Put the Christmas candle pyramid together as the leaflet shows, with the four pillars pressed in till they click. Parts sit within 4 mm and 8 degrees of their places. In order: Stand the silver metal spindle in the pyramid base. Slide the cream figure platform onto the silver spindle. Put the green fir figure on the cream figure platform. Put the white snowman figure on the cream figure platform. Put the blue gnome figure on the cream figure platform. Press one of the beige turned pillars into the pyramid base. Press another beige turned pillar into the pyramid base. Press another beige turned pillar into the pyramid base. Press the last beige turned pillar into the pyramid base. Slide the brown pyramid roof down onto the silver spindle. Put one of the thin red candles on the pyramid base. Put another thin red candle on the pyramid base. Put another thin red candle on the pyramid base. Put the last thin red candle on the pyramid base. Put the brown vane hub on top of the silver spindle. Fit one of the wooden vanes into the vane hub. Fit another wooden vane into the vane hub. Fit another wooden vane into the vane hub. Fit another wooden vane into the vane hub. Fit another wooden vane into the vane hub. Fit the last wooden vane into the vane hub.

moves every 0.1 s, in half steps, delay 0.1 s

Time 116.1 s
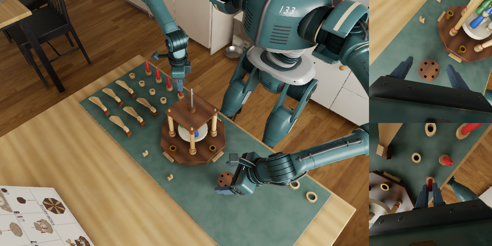C552 R485695444499600500501500600012e457614509 L518695346444578527545501589085e618633350

R500466500
R499458498
R492460488500506500500
R483466472500512500500
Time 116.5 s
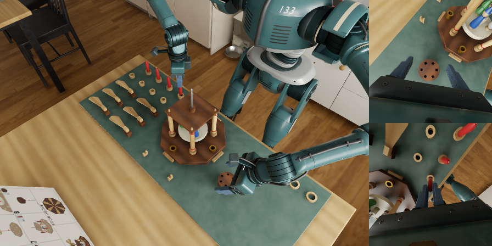C552 R484688443499600500502500600012e458610510 L518695346444578527545501589085e618633350

R469464449500518500500
R456460430500524500500
R455460420500528500500
R455462414500528500500e514484432
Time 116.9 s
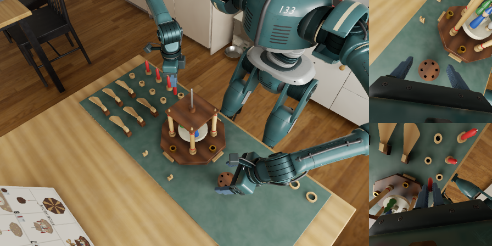C552 R478681434499600500514500599012e458608505 L518695346444579527545501589085e618633350

R458464408498528501500e518486427
R461468405498530501500e523490421
R469474403498530501500
R474480399500530500500
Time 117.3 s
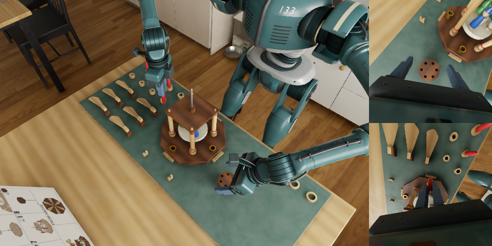C552 R469673413499600500537500593012e463605485 L518695346444579527545501589085e618633350

R485490394500530500500
R498502396498528501500
R517518402499528503500
R534534411499528503500
